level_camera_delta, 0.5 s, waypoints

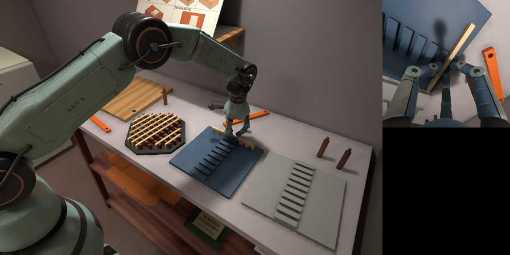R 147 558 655, -1 100 0, 60 0 80, 19, tips 0 -18 147, 15 9 146, -15 8 146. Camera 1455, -2 63 78, 100 3 0

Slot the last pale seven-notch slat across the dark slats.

R500509500500499500488t500503499i493496500m503498500
